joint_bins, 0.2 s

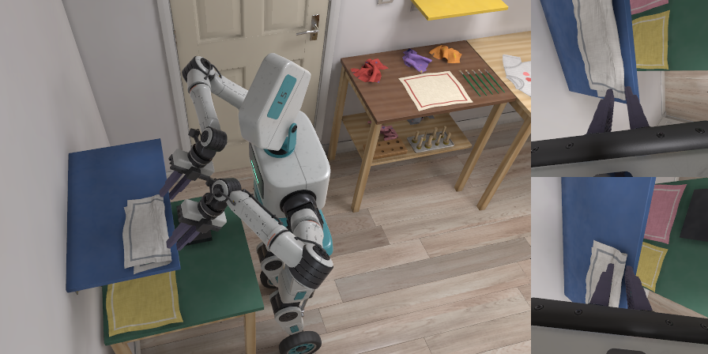R joints 134 8 -92 102 -85 88 5, 438 38 1229, 62 0 -78, -78 0 -62, 22. L joints -19 125 57 128 101 -75 -24, 437 230 1229, 62 0 -78, -78 0 -62, 22. Torso joints 405. Base. Camera 378 1025 2419, -16 -63 -76, -97 24 1

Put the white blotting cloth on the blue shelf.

129 127 133 115 138 134 116 45 129 132 131 115 143 121 117 44 128 128 128 128
